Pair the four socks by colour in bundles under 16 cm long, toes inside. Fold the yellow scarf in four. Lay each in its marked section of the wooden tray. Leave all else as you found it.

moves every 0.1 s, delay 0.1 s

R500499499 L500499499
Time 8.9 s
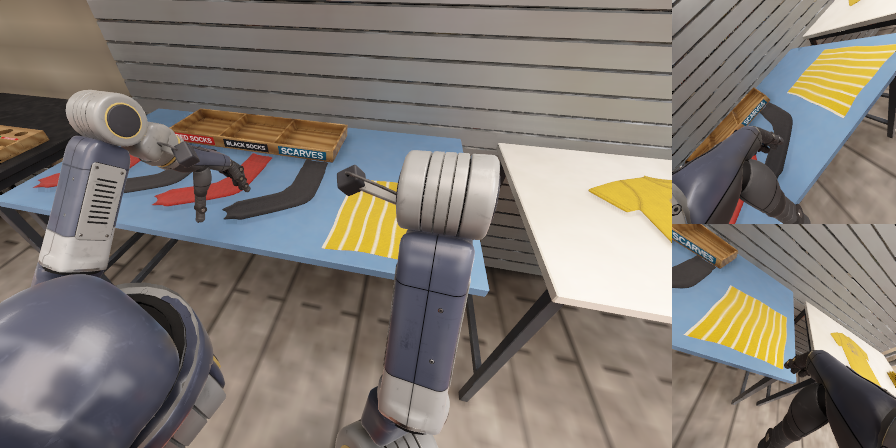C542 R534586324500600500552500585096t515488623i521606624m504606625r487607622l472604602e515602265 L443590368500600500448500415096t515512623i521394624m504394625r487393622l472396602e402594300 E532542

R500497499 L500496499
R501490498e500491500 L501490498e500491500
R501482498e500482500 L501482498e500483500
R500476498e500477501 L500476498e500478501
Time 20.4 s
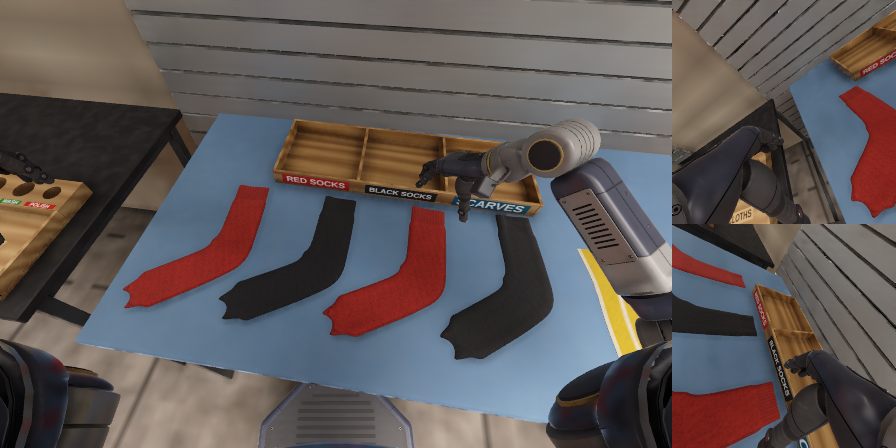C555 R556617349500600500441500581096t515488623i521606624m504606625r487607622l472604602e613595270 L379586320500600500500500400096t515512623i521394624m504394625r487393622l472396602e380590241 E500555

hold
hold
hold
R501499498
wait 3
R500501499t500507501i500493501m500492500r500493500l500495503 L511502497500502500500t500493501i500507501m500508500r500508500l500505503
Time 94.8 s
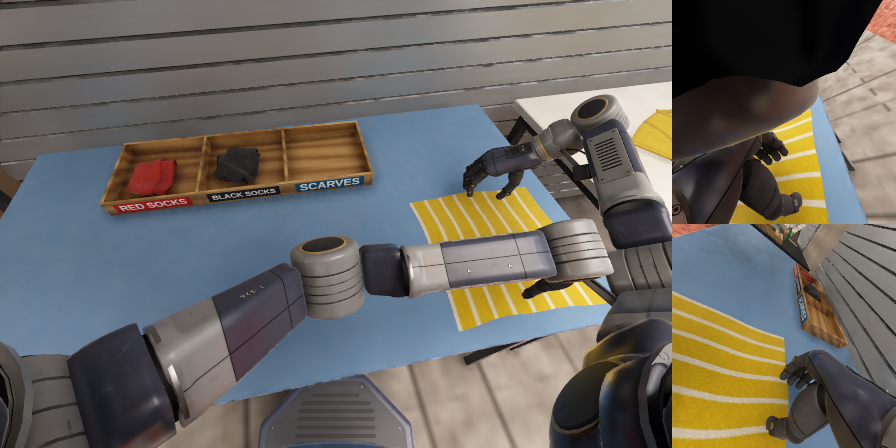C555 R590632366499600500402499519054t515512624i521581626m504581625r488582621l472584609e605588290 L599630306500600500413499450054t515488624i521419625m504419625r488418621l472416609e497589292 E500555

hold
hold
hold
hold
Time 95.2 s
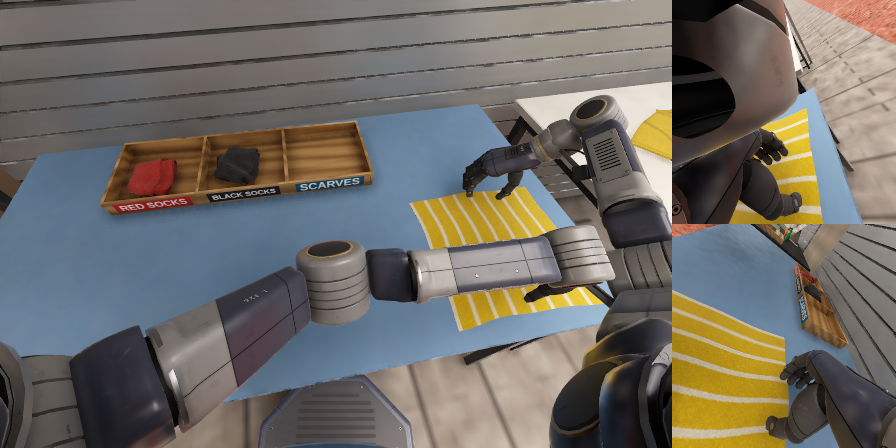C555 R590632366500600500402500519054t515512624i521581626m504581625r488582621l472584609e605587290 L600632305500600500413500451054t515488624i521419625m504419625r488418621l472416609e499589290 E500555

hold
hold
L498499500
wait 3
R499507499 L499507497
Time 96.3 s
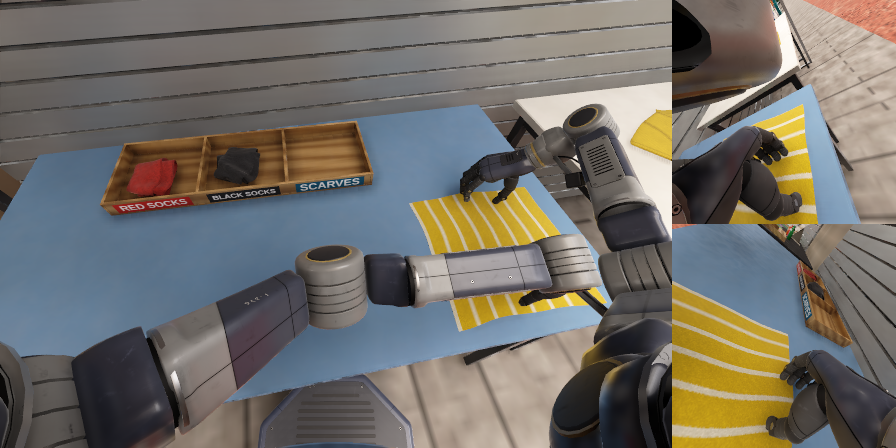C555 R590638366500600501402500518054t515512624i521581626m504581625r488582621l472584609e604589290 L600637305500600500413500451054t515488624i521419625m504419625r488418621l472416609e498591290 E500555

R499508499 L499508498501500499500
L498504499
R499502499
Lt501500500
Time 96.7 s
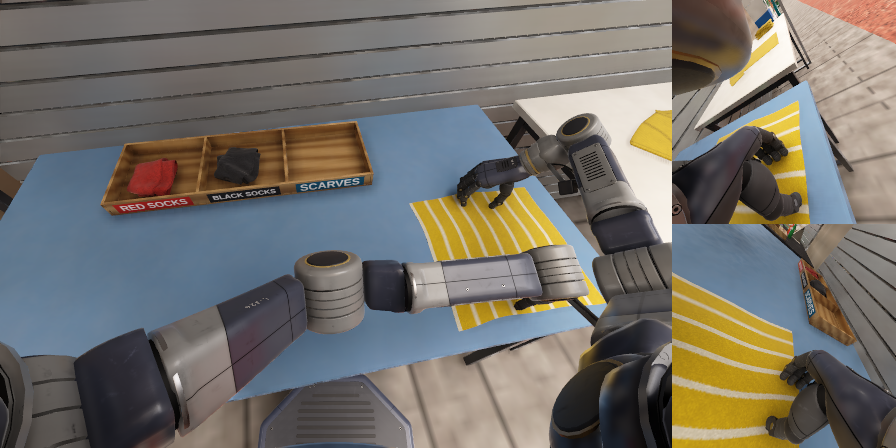C555 R590641367500600501402500518054t515512624i521581625m504581625r488582621l472584609e604590290 L600641305501600501413501452054t514488624i521419625m504419625r488418621l472416609e498593289 E500555

R499502499
Rt500505500i500496500m500496500r500496500l500496500 Lt501495500i500504500m500504500r500504500l500503500
Rt500506500i500495500m500495500r500495500l500495500 Li500505500m500505500r500505500l500504500
Rr500495500l500495500 Li500505500l500504500
Rt500505500i500495500m500495500r500495500l500495500 L499503499t500495500i500505500m500505500r500505500l500504500
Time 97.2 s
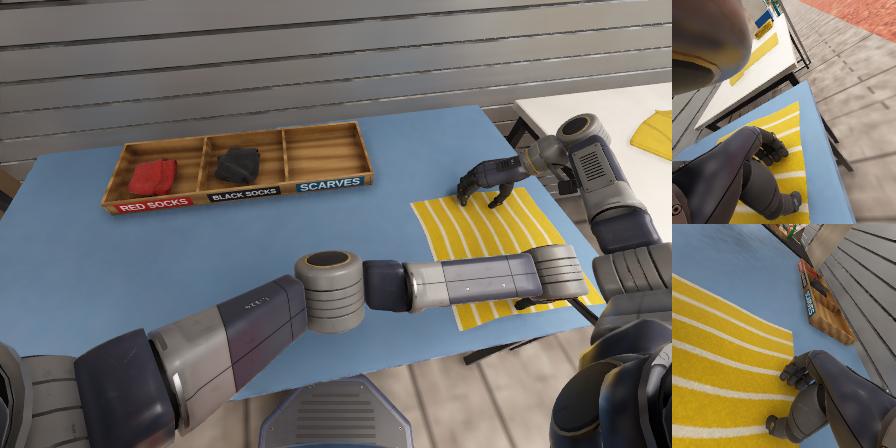C555 R590641367500600501402500518050t515514624i521579625m504578625r488579621l472580609e604590291 L600641305501600500413501452050t515486624i521422625m504421625r488421622l473419609e498593289 E500555

Rt500504500i500495500m500495500r500495500l500495500 Li500505500m500505500r500505500l500504500
Rt500504500i500495500r500495500l500495500 Lt500496500i500505500m500505500r500505500l500504500
Rt499505500i500495500m500495500r500495500l500495500 Lt500496500i500505500m500505500r500505500l500504500
Ri500495500m500496500r500495500l500495500 Lt501496500i500505500m500505500r500505500l500504500
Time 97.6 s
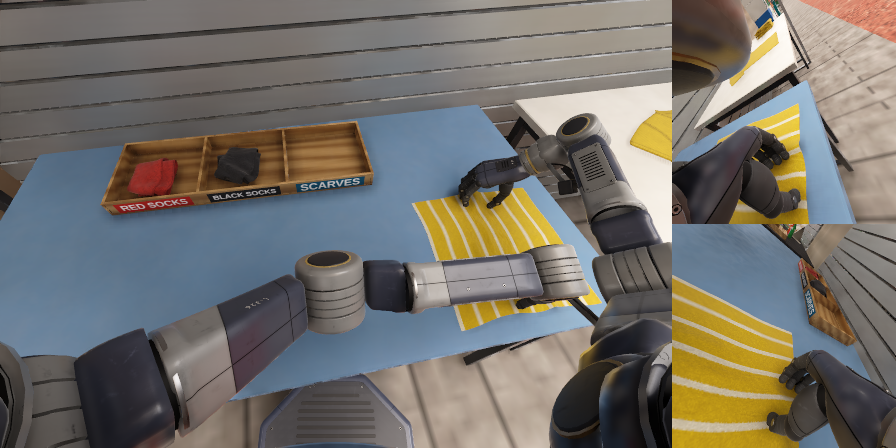C555 R590641367500600501402500518041t516517625i521574625m504572625r488573621l472574609e604590291 L600641305501600500413501451041t514483624i521427625m504427625r488427622l472424609e498593289 E500555

Rt499505500i500495500m500496500r500495500l500495500 Lt501495500i500505500m500505500r500505500l500504500
Rt499506500i500495500m500495500r500495500l500495500 Li500505500m500505500r500505500l500505500
Rt499506500i500494500r500495500l500495500 Lt500495500i500506500m500505500r500505500l500505500
Rt499506500i500494500m500496500r500495500l500495500 Lt500496500i500506500m500505500r500505500l500505500
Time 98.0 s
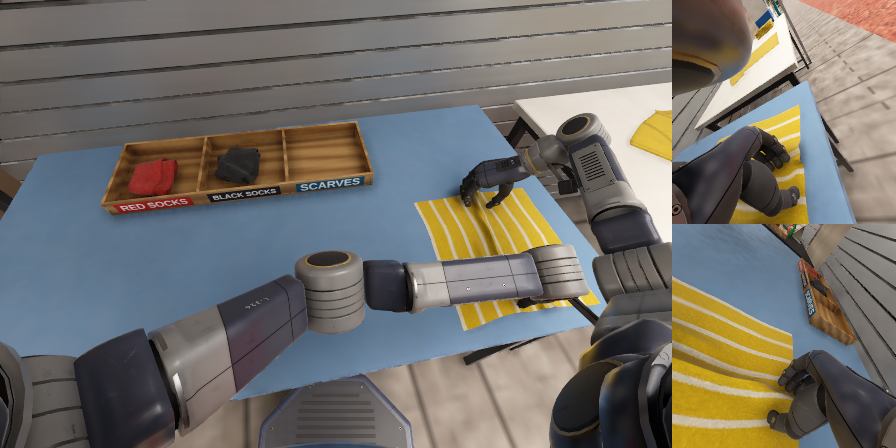C555 R590641367500600501402500518034t516520625i521569626m504567625r488567621l472568609e604590291 L600641305501600501413501451033t515480624i521431626m504433625r488433622l472429609e498593289 E500555

Rt499507499i500494500m500495500r500495500l500495500 Lt500495500i500506500m500505500r500505500l500505500
Rt499508499i500494500r500495500l501494500 Lt500495500i501507499m500505500r500505500l500505500
Ri500494500m500495500r500495500l501495500 Lt500495500i501508499m500505500r500505500l500506500
Rt499505500i500494500m500495500r500495500l500495500 Lt501495500i500507499m500505500r500505500l500506500
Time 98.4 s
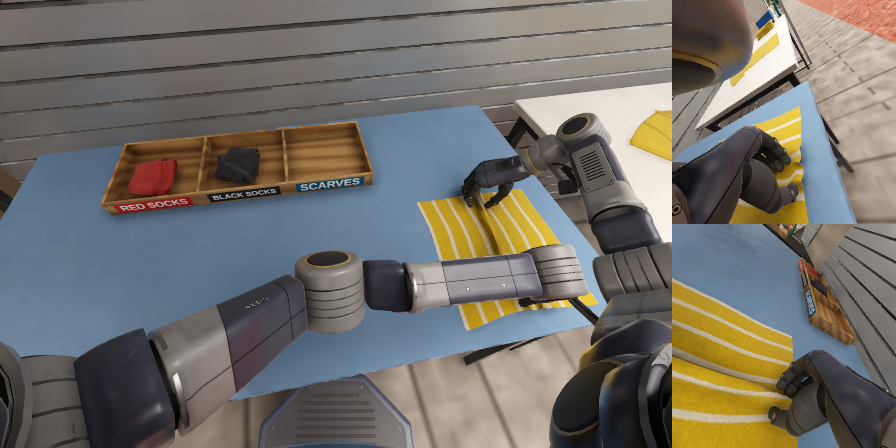C555 R590641367501600501402500518022t516526625i521562626m504562625r488561622l472562609e604590291 L600641305501600501413501451023t514475624i521436626m504439625r488439622l472435609e498593289 E500555

Rt499504500i500494500m500495500r500495500l500495500 Lt501495500i500505500m500505500r500505500l500506500
Rt500504500i500494500m500495500r500495500l500495500 Lt501495500i500505500m500505500r500505500l500506500
Rt500505500i500494500m500495500r500495500l500495500 Lt501495500i500505500m500505500r500505500l500506500
Rt500505500i500494500m500495500r500495500l500495500 Lt500494500i500505500m500505500r500505500l501506500
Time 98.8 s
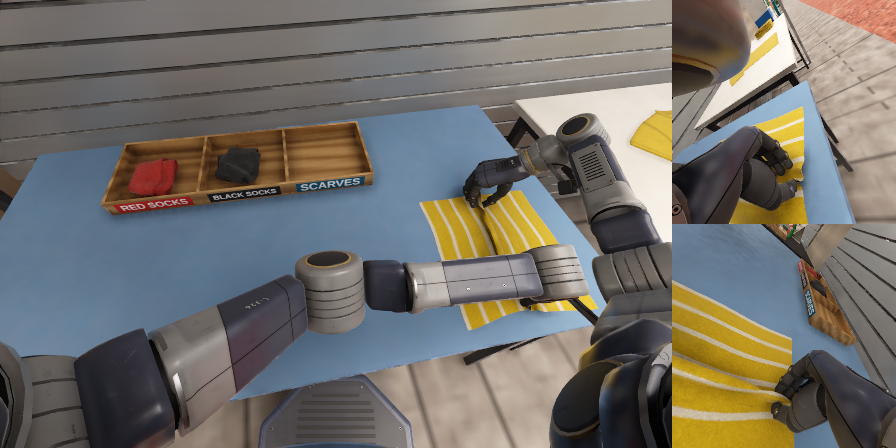C555 R590641367500600501402500518010t515531624i521555626m504556625r488555622l472556609e604590291 L600641305501600500413501451012t515471624i521443625m504445625r488445622l472442609e498593289 E500555

Rt500506500i500494499m500495500r500495500l500495500 Lt500494500i500506500m500505500r500505500l501506500
Rt500507500i500494498m500495500r500495500 Lt500494500i500506500m500505500r500505500l501505500
Rt500502499m500495500 Lt500493500i500507499m500504500
Rt500510497i500494498m500498499 Lt500493500
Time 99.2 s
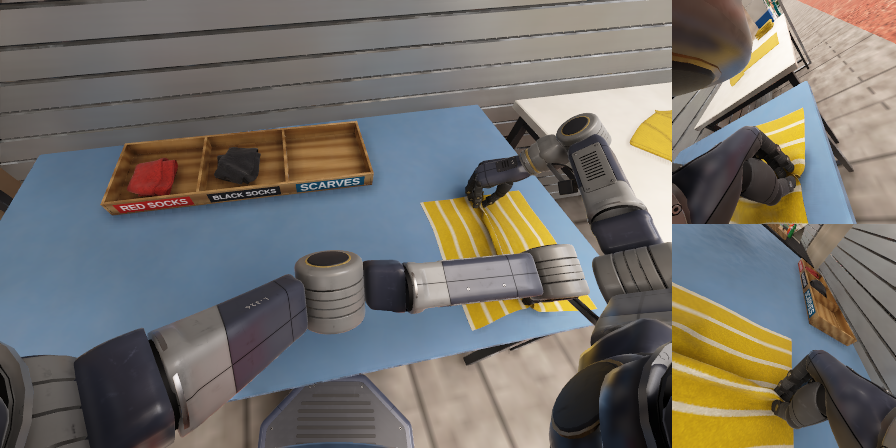C555 R590641367500600501402500518001t515534625i521550626m504550626r487549622l472550609e604590291 L600641305501600501413501451002t515466625i521448626m504450626r488451622l473449610e498593289 E500555

Rt502523492i498487495m500495497 Lt501492499
Rt504535484i497482491m501492495 Lt501488496i499505498m500504498
Rt504537482i498480490m501491495 Lt503474490i498512495m501508496
Lt505463482i497518491m501511494
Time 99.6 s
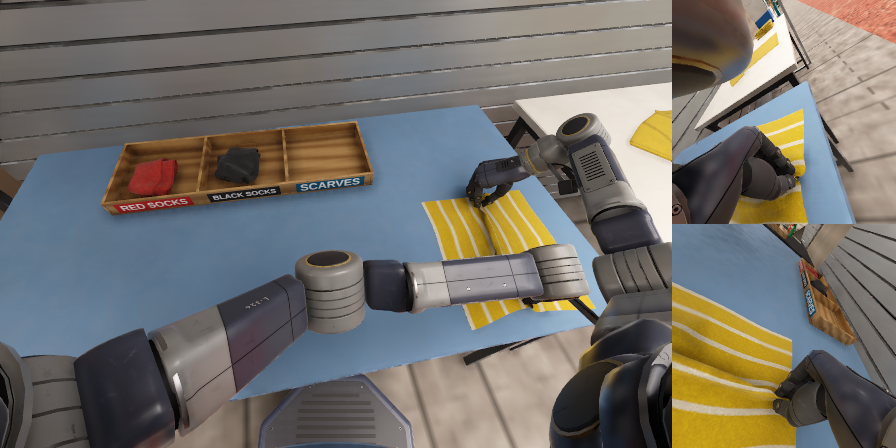C555 R590641367501600501402501518000t514536625i518549625m504549625r488547622l472549609e604590291 L600641305501600501413501452000t514465626i521452625m504451626r488453622l473451610e498593289 E500555

Rt504535482 Lt506461480i498519490m502512493
Lt506462481i499519490
L498501500t507470484m503509495
R499497499t504535482 L498497500
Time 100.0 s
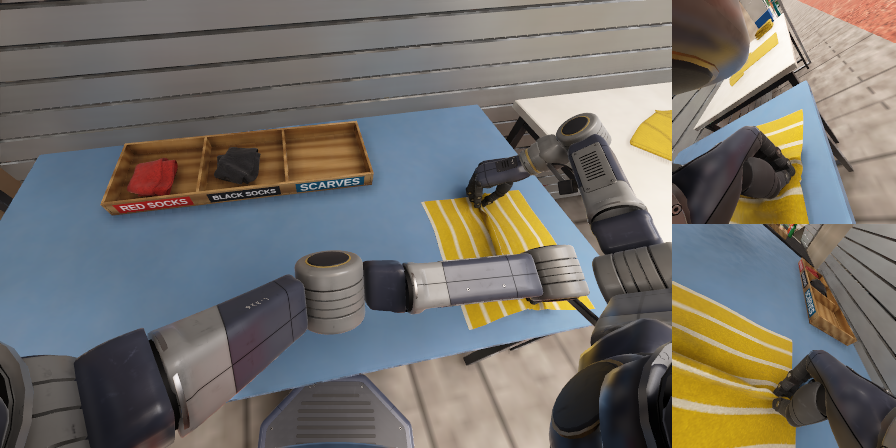C555 R590641367501600501402500518000t516537624i521549625m506549625r488547622l472549609e604590291 L600641305501600501413501452000t512455622i521454624m503454625r488453622l473451610e498593289 E500555

R499492499 L498492500
R498483499 L499483499
R498476498 L499476498
R499478498 L499478498
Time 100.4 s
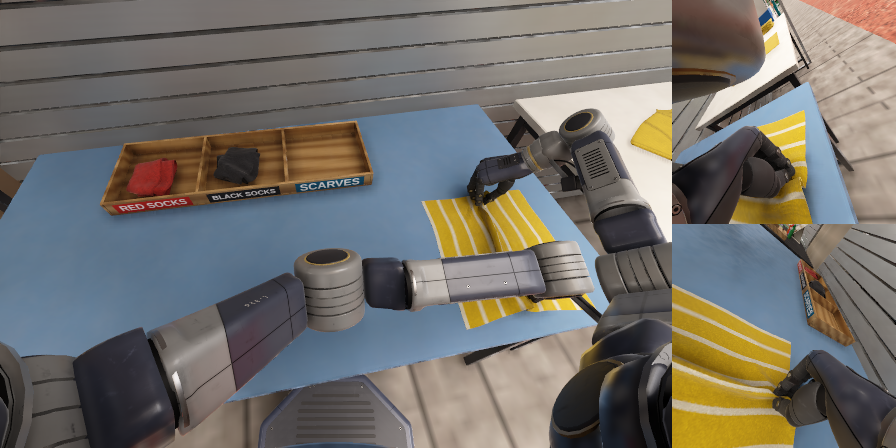C555 R589638366500600501402500518000t516537624i521549625m506549625r488547622l472549609e604589290 L600638304500600500413501451000t512454622i521454624m502453625r488453622l473451610e497592289 E500555

R499484499 L499484499t503498500i499502499m502500499r500498500l500499500
R499491499 L499492500i499500500m502498499r500496500l500496500
Lr500497500
Lt504491496i499505497m501502498
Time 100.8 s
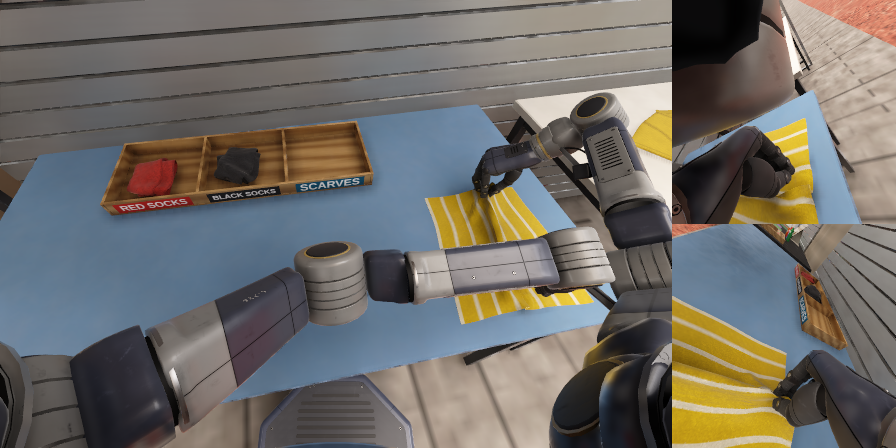C555 R590631366500600501402500518000t516537624i521549625m506549625r488547622l472549609e605587290 L600631305501600500413501451000t512456623i521451625m503451626r488451622l473450610e498590291 E500555

Lt503491496i500506497
Lt502496498i500504498m500502499
Lt502501500i501501500m499500500
R499500499 L498500499t501504501i501497501m499497501r499497500l499497500
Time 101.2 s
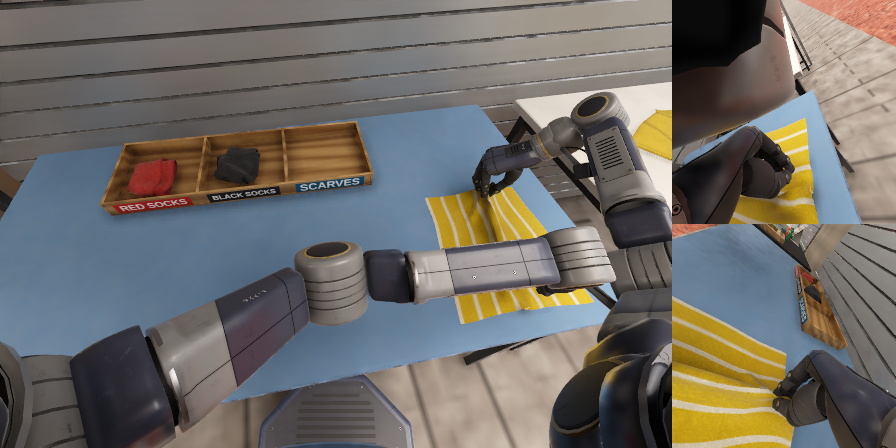C555 R590631366500600501402500518000t516537624i521549625m506549625r488547622l472549609e605587290 L600631305500600500413501451000t513456623i521450625m504450625r488449622l473447610e498590291 E500555

R499501499 Lt501517502i502486502m499487502r499488501l497488502
R499502499 L497500500t501529502i503471502m499474502r500476501l497475501
R499503499 L496501500t501531500i501470500m500473500r500475500l501474500
R499503499 L496502500i499480499m501483499r501482499l502480498
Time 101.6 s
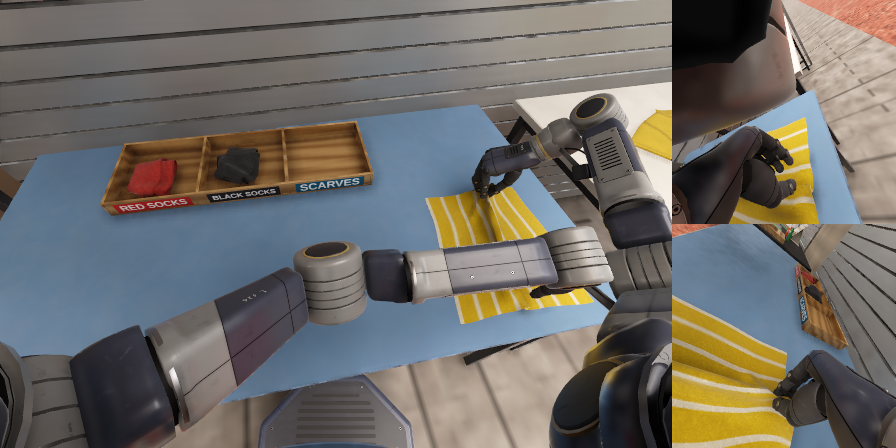C555 R590632366500600501402500518000t516537624i521549625m506549625r488547622l472549609e605587290 L599631305501600500413501451029t514475625i524431628m502433627r487433623l470430611e498590291 E500555

R498503499 L496502500t500510499i497490498m501488498r500490499l502489498
R499504499 L496501500t500503500i498497499m501494499r500493499l501495499
R499504499 L496501500r500495500
R499504498 L496501500m501499500
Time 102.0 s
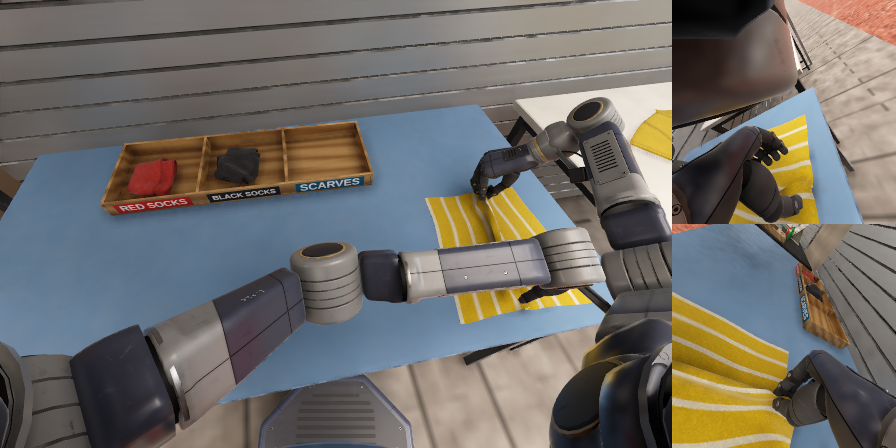C555 R590634366500600501402500518000t516537624i521549625m506549625r488547622l472549609e605588290 L598632305501600500413501451059t514491624i522416626m503417625r487418621l472414609e496591291 E500555

R499504498 L496501500t501499500
R499504499 L497501500
R499503499 L497501500
R499502499 L497501500
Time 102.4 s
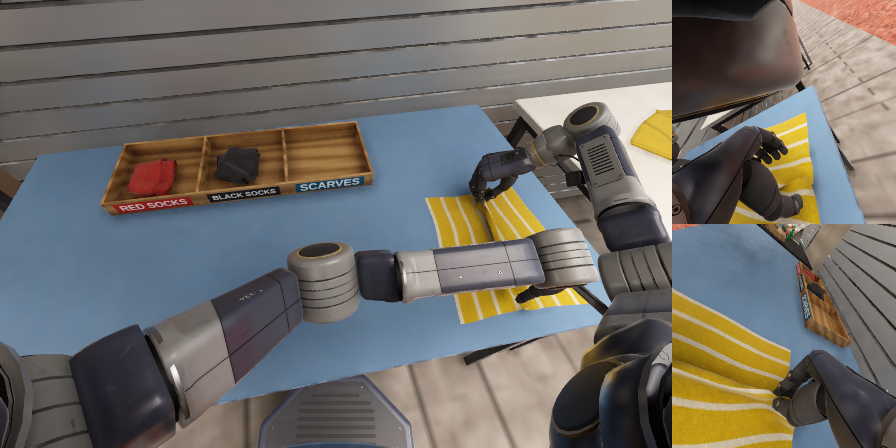C555 R590636366500600500402500518000t516537624i521549625m506549625r488547622l472549609e604589290 L597633305501600500413501451059t515490624i522416626m504416625r487416622l473414609e495592292 E500555

R499502499 L497501499
R499502499 L497501499500499501500
R499501499 L497500500
R499501499 L498499500500500500500
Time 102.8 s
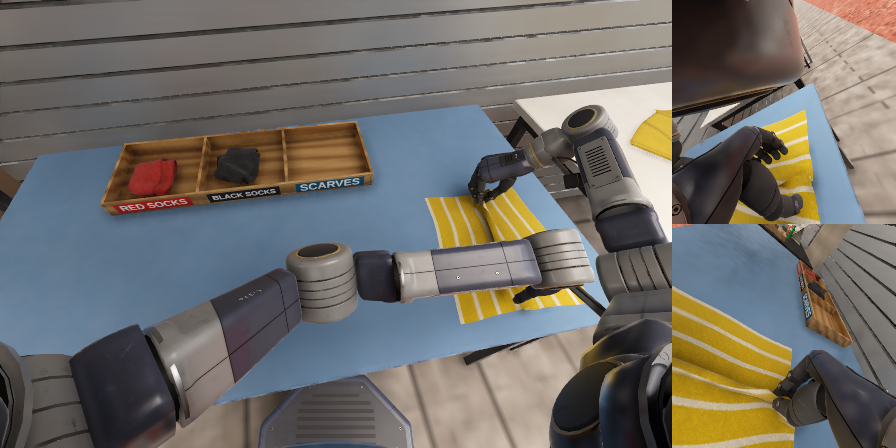C555 R590637366500600501402500518000t516537624i521549625m506549625r488547622l472549609e604589290 L596634306499600500413500451059t515490624i522416626m504416625r487416622l473414609e495593292 E500555

R499501499 L498500500
L498500499
hold
hold
hold
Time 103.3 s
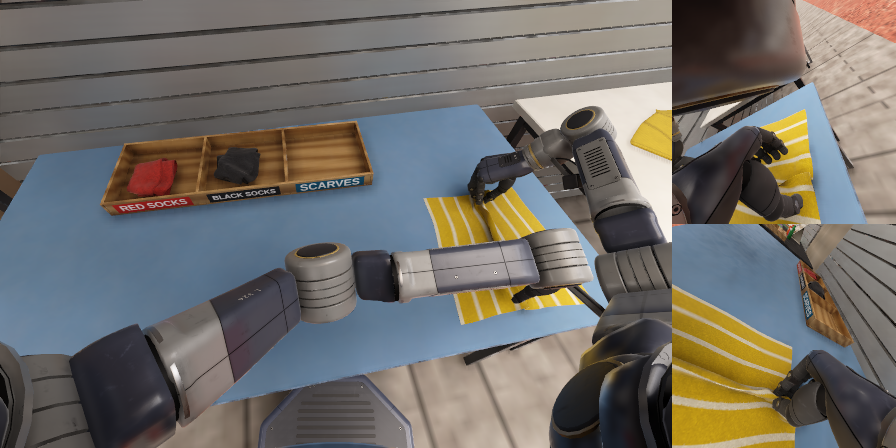C555 R590638366500600501402500518000t516537624i521549625m506549625r488547622l472549609e604590290 L596634306500600500413500451059t515490624i522416626m504416625r487416622l473414609e494593292 E500555

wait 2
L499506499e500499501
L499512499
L499515500
L499514499
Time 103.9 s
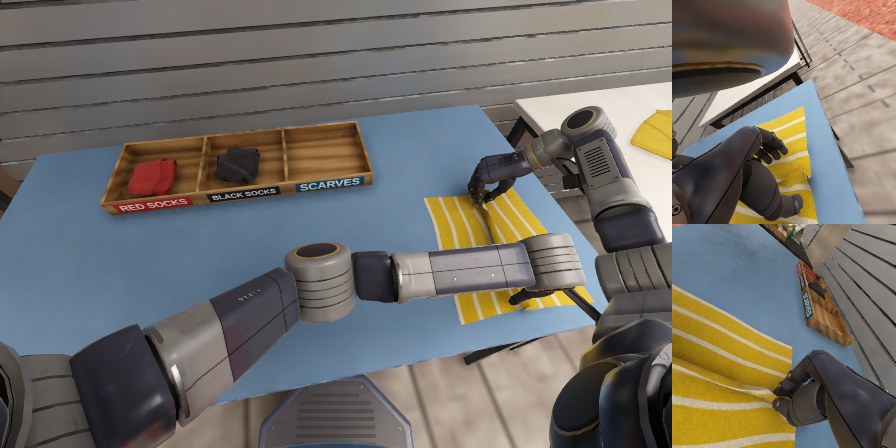C555 R590638366500600501402500518000t516537624i521549625m506549625r488547622l472549609e604590290 L596637306500600500413500451059t515490624i522416626m504416625r487416622l473414609e494593292 E500555

L499510499
L499506499
L498503499
L498503499i499500500
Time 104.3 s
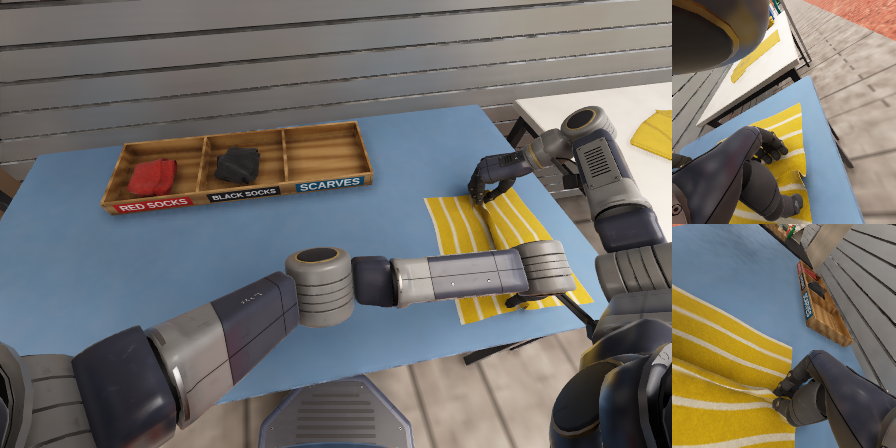C555 R590638367500600501402500518000t516537624i521549625m506549625r488547622l472549609e604590290 L596641306500600500413500451058t515490624i522417626m504417625r487416622l473414609e494595291 E500555

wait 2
L498503499
L498504499t500495500i500504500m500504500r500504500l500504500
Li500505500m500505500r500505500
Lt500494500r500505500l500504500
Lt500495500i500505500m500505500r500505500l500504500
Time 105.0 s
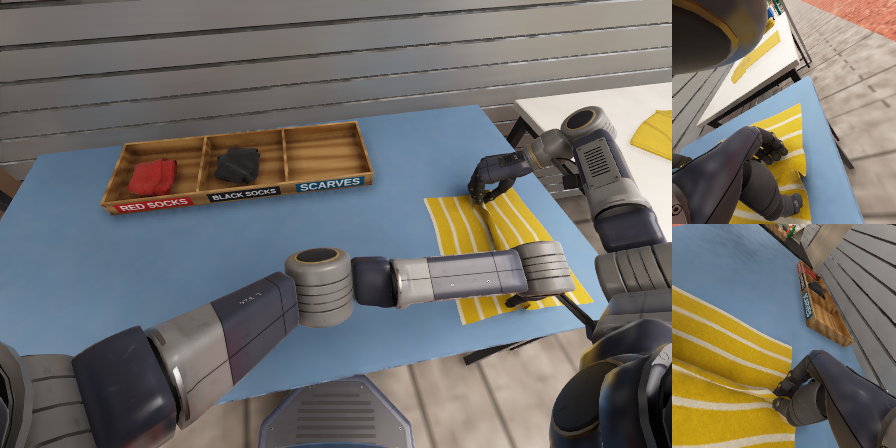C555 R590638367500600501402500518000t516537624i521549625m506549625r488547622l472549609e604590290 L596641306501600500413501451054t515488624i521418626m504419625r487419622l473417609e494595291 E500555

Lt500495500i500505500m500505500r500505500l500504500
Li500505500m500505500r500505500l500504500
Lt500496500i500505500m500505500r500505500l500504500
Lt500496500i500505500m500505500r500506500l500504500
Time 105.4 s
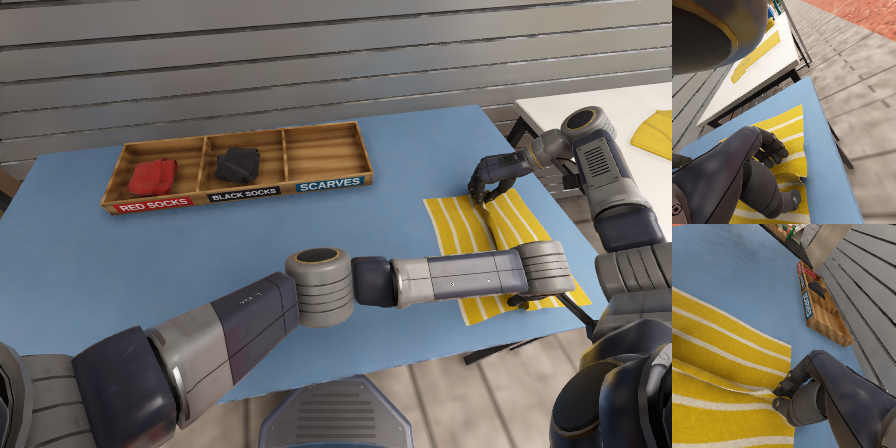C555 R590638367500600501402500518000t516537624i521549625m506549625r488547622l472549609e604589290 L596641306501600500413501451045t515484624i521422626m504425625r488425622l473422609e494595291 E500555

Lt500496500i500505500m500505500r500505500l500504500
Lt500496500i500505500m500505500r500506500l500504500
Lt501496500i500505500m500505500r500506500l500504500
Lt501496500i500505500m500505500r500506500l500505500
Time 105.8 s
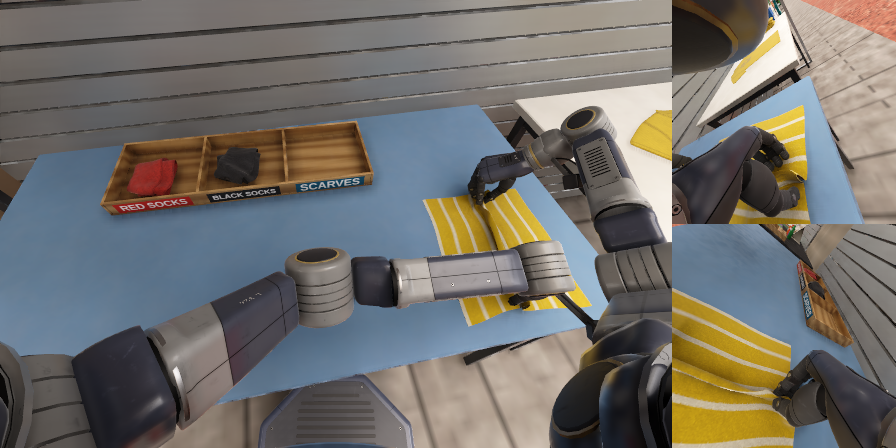C555 R590638367500600501402500518000t516537624i521549625m506549625r488547622l472549609e604589290 L596641306501600500413501451037t514481624i521426626m504431625r488431622l473427609e494595291 E500555

Lt500496500i500506500m500505500r500506500l500505500
Lt500496500i500506500m500505500r500506500l500505500
Lt500496500i500506500m500505500r500506500l500505500
Lt500495500i501506500m500505500r500506500l500505500
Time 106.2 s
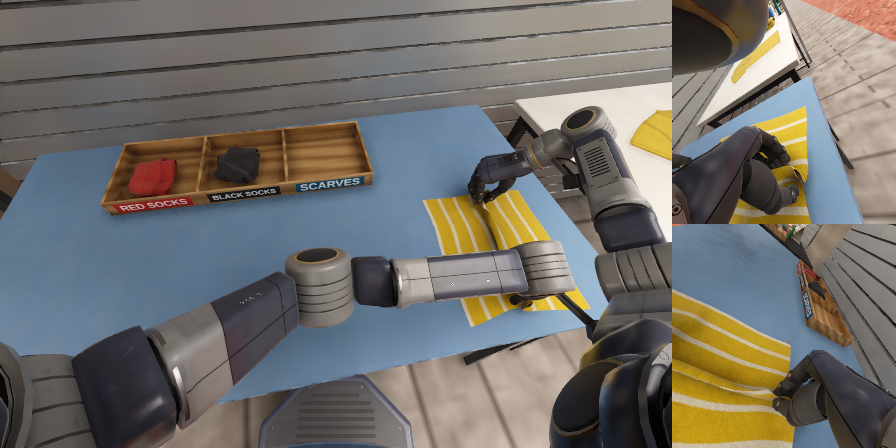C555 R590638367500600501402500518000t516537624i521549625m506549625r488547622l472549609e604589290 L596641306501600500413501451027t515477624i520432626m504437625r488439622l472433609e494595291 E500555

Lt500495500i501506500m500505500r500506500l500506500
Lt500495500i500506500m500505500r500506500l500506500
Lt500495500i500506500m500505500r500506500l500506500
Lt500495500i500506500m500505500r500506500l500506500
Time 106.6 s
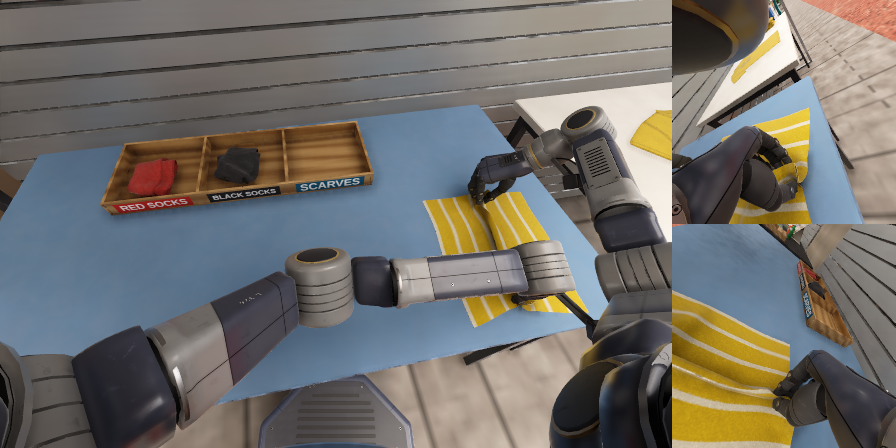C555 R590638367500600501402500518000t516537624i521549625m506549625r488547622l472549609e604589290 L596641306501600500413501451016t515472624i521439626m504443625r487446622l472439609e494595291 E500555

Lt501494500i500506500m500505500r500505499l500506500
Lt501494500i500506500m500505500l500506500
Lt501494500i500506500m500505500l501506500
Lt500494500i500506499m500505500r500501500
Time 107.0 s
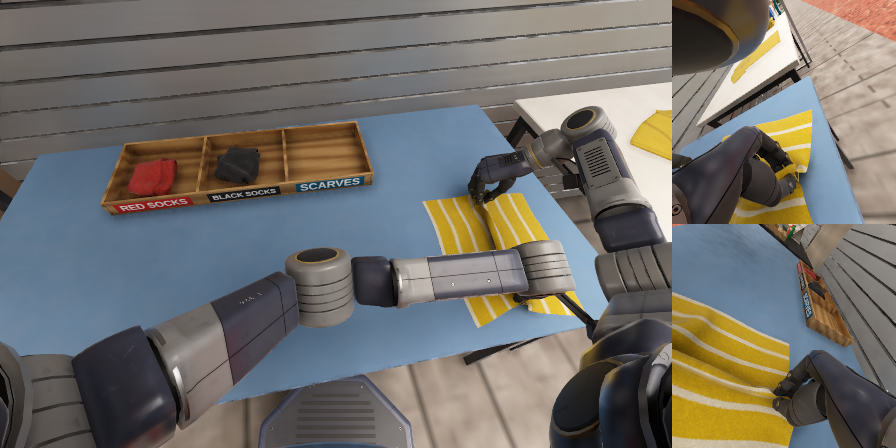C555 R590638367500600501402500518000t516537624i521549625m506549625r488547622l472549609e604589290 L596641306501600500413501451005t515467625i521445626m504449626r487452621l472447610e494595291 E500555

Lt500493500i500507499
Lt501492498m500502499
Lt502478492i498514495m500506497
Lt504465484i497521491m501510494
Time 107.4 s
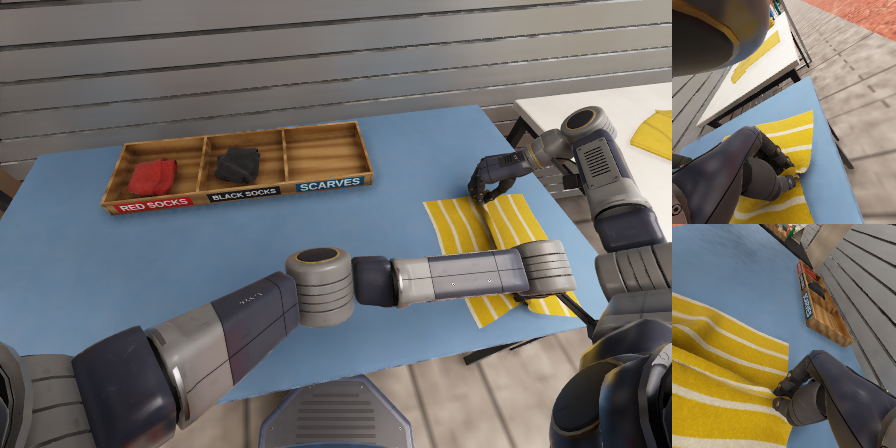C555 R590638367500600501402500518000t516537624i521549625m506549625r488547622l472549609e604590290 L596641306500600500413500451000t514465626i522448626m504452626r487453622l473451610e494595291 E500555

Lt506461480i497522489m501512493
Lt506462481m501511494
L498504499
L498500499
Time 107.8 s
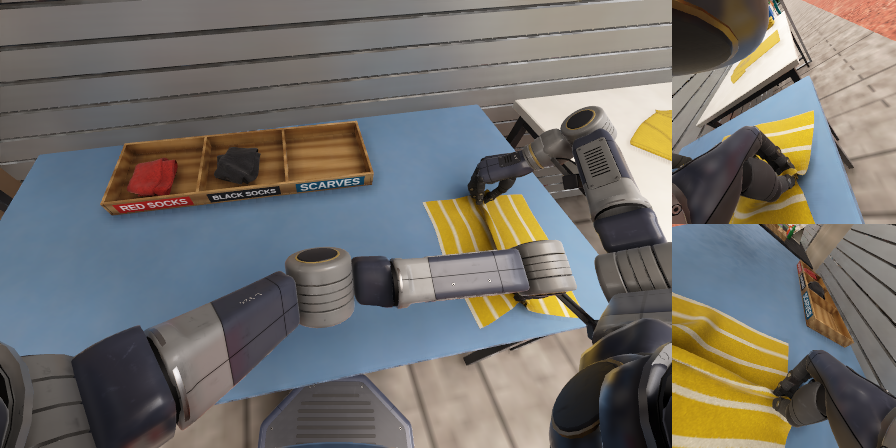C555 R590638367500600501402500518000t516537624i521549625m506549625r488547622l472549609e604589290 L596641306500600500413500451000t514464625i521449626m506451626r487453622l473451610e494595291 E500555

L498494499
L498485500
L499478499
L499479499
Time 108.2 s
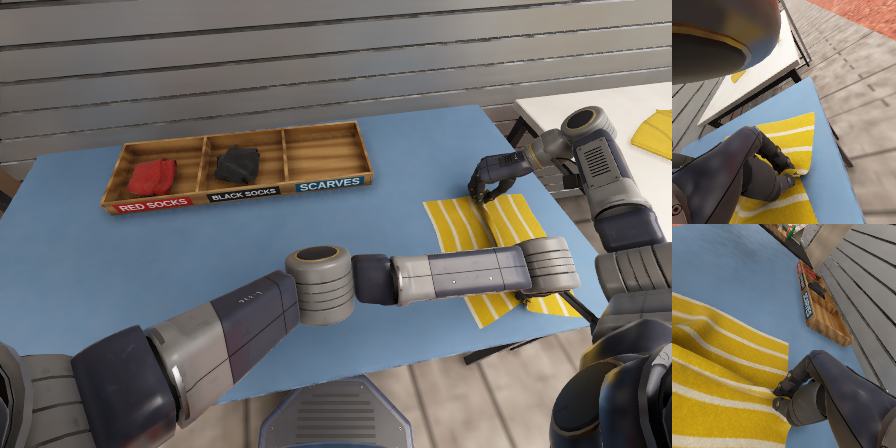C555 R590638366500600501402500518000t516537624i521549625m506549625r488547622l472549609e604589290 L596638306500600500413500451000t514463625i522450626m507451627r487453622l473451610e494594292 E500555

L499484499
L499491499
hold
hold
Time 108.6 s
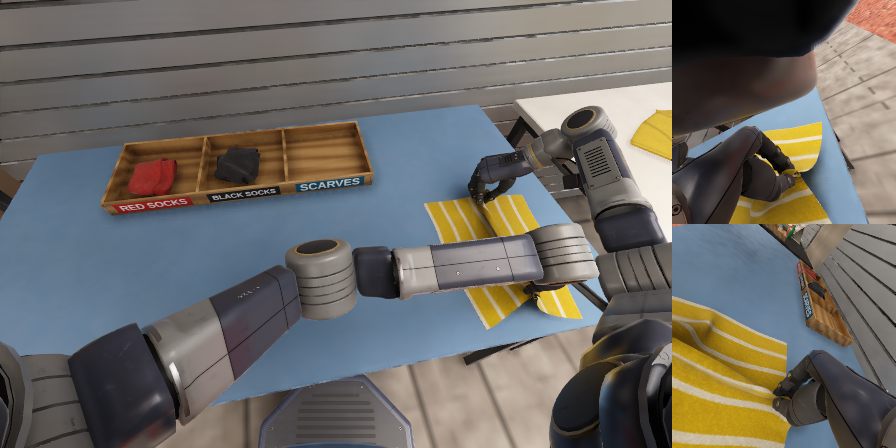C555 R590638366500600501402500518000t516537624i521549625m506549625r488547622l472549609e604589290 L596631306500600500413500451000t514463625i522450626m507451627r487453622l473451610e495592293 E500555

hold
R499487498 L499489499
R499473498e507487502 L498477499
R498460498 L496466499
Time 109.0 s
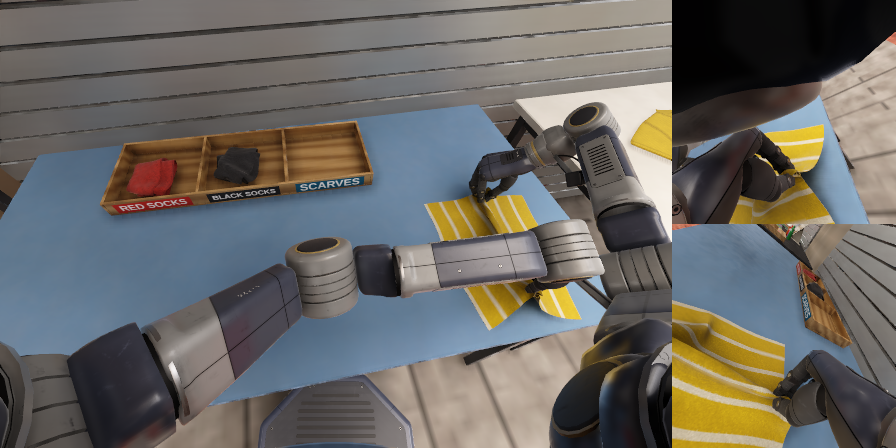C555 R590634366500600501402500518000t516537624i521549625m506549625r488547622l472549609e604589290 L596628306500600500413500451000t514463625i522450626m507451627r487453622l473451610e495591293 E500555

R495454497 L493461499e501484509
R492452497 L491459499
R490453496 L489461498
R488457496 L488465497
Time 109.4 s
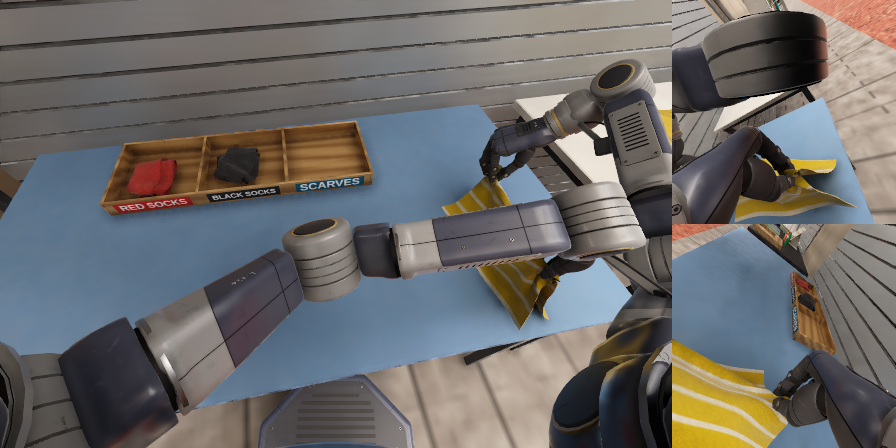C555 R588614366501600501402500518000t516537624i521549625m506549625r488547622l472549609e608582290 L593611306500600500413500451000t514463625i522450626m507451627r487453622l473451610e495585297 E500555

R487464497 L488471497
R488473497 L490478498
R491481498e501489503 L493485499
R495491498 L496493498
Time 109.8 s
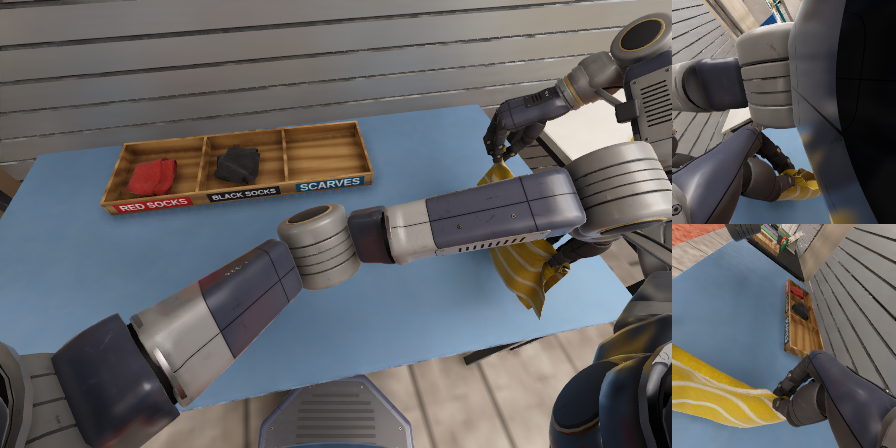C555 R583600365500600501402500518000t516537624i521549625m506549625r488547622l472549609e608576292 L589600305500600500413500451000t514463625i522450626m507451627r487453622l473451610e494581299 E500555

hold
L499499499
R499499499
L499499499
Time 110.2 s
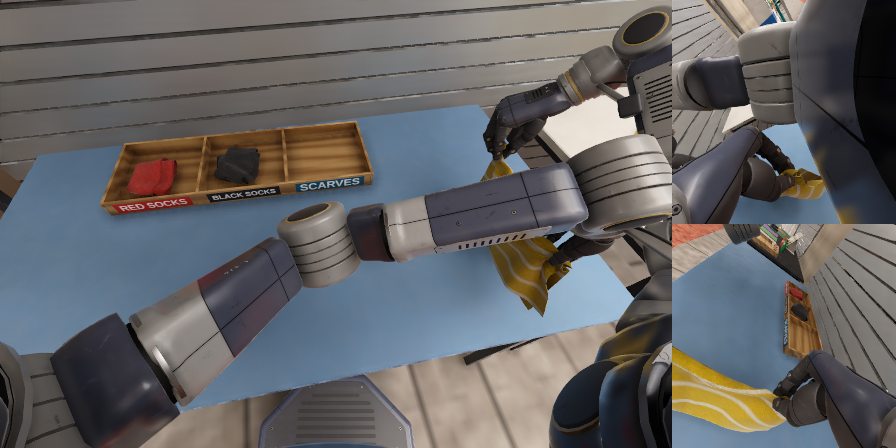C555 R582599364500600501402500518000t516537624i521549625m506549625r488547622l472549609e609575292 L588599305500600500413500451000t514463625i522450626m507451627r487453622l473451610e494580299 E500555

R499499499500499500500
hold
Le499497502
Le496490507
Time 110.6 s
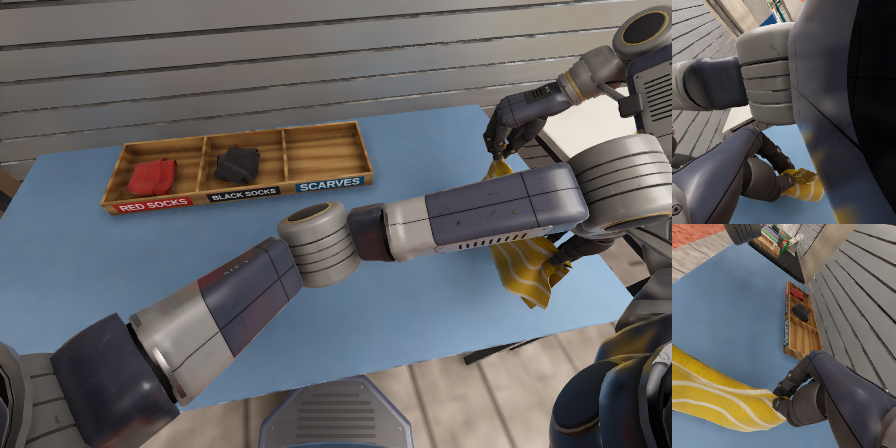C555 R582599365500600500402500517000t516537624i521549625m506549625r488547622l472549609e609574292 L588599305500600500413500451000t514463625i522450626m507451627r487453622l473451610e494580299 E500555

Le494483511
Le493480512
Le493479511
Le494479509
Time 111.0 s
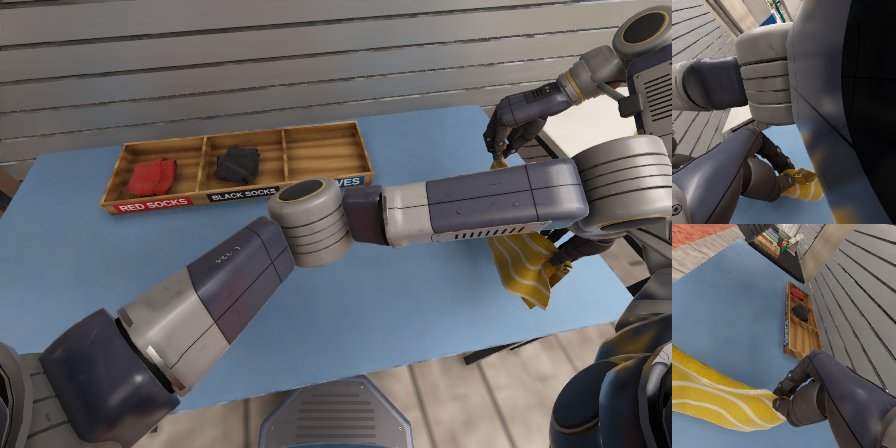C555 R582599365500600500402500518000t516537624i521549625m506549625r488547622l472549609e609574292 L588599305500600500413500451000t514463625i522450626m507451627r487453622l473451610e492574304 E500555

Le495480507
hold
hold
L499500499
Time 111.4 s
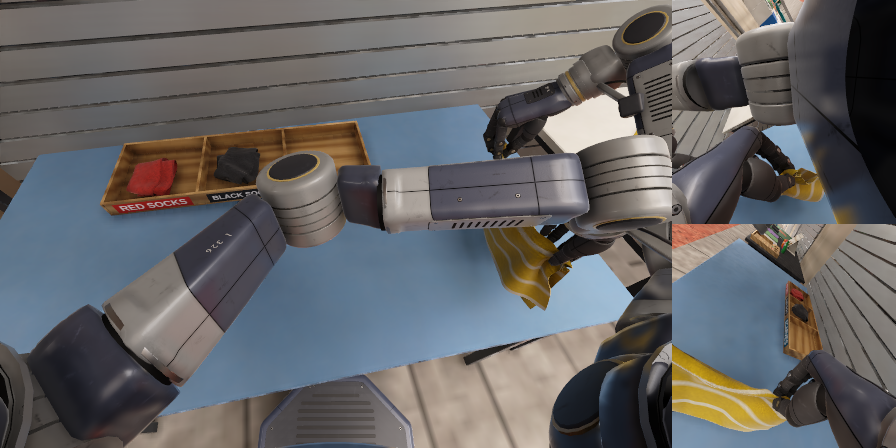C555 R582599365500600500402500518000t516537624i521549625m506549625r488547622l472549609e609574292 L588599305500600500413500451000t514463625i522450626m507451627r487453622l473451610e490566307 E500555

hold
hold
hold
hold
hold
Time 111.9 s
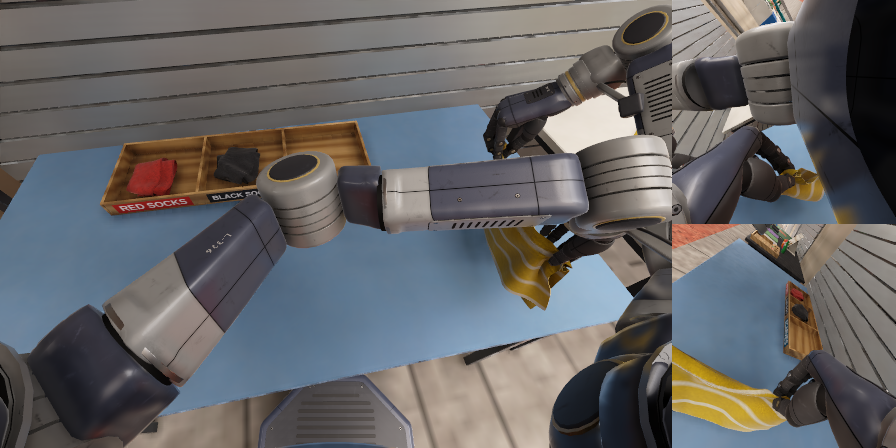C555 R582599365500600500402500518000t516537624i521549625m506549625r488547622l472549609e609574292 L588599305500600500413500451000t514463625i522450626m507451627r487453622l473451610e490567307 E500555

R490502497500501500500 L491502497
R480505496 L481505496500500499500
R470508495 L471509496e477509513
R462511495 L464512495e471511514
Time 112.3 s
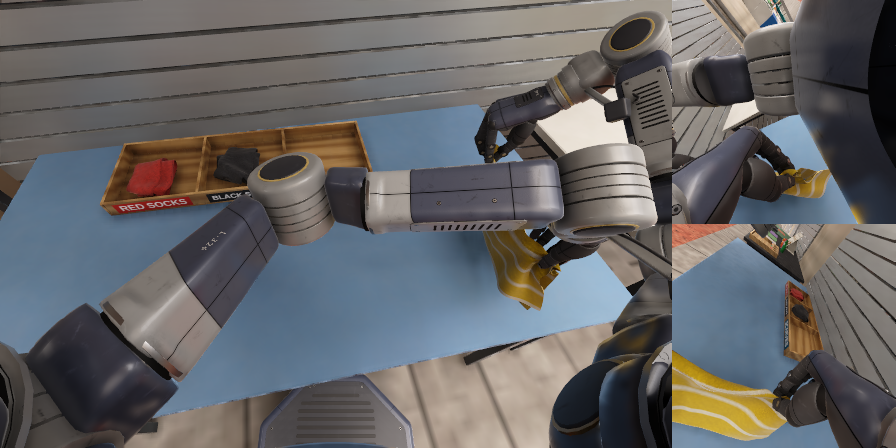C555 R577601364500600500402500518000t516537624i521549625m506549625r488547622l472549609e608577292 L583601305501600500413501451000t514463625i522450626m507451627r487453622l473451610e486569309 E500555

R457513494 L460513493e468513513
R454513493 L458514493
R454513493 L456514493500499501500
R454513493500499500500e489512505 L456514493
